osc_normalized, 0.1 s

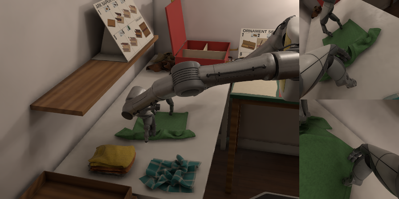R 682 -101 18, 3 0 -100, 100 9 3, 66, tips 12 10 134, 25 92 135, 6 92 135, -11 92 132. L 667 167 39, -10 25 -96, -7 96 26, 75, tips 11 -6 134, 25 -96 135, 7 -97 135, -11 -97 132. Base. Camera 240 1415 888, 29 -85 -45, -95 -30 -4

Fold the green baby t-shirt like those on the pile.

[-0.003, -0.041, -0.005, 0.003, -0.005, -0.017, -0.27, 0.000, 0.000, 0.000, 0.000, 0.000, 0.000, 0.000, 0.000, 0.000, 0.000, 0.000, 0.000, 0.000, 0.000, 0.000, 0.000, 0.000, 0.000, -0.43, 0.000, 0.000, 0.000, 0.000, 0.000, 0.000, 0.000, 0.000, 0.000, 0.000, 0.000, 0.000, 0.000, 0.000, 0.000]
